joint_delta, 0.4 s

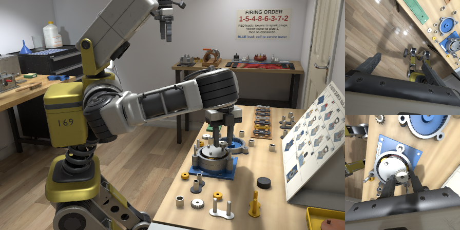R joints 111 31 -110 103 -74 77 -26, 427 -109 919, 0 0 -100, 100 5 0, 38. L joints -10 133 42 84 134 -115 24, 339 340 1229, 0 0 -100, 0 -100 0, 110. Torso joints 343. Base. Camera 54 -972 1366, 21 91 -35, 97 -24 -3

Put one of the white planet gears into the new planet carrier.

R489500493505482487501494 B500500500
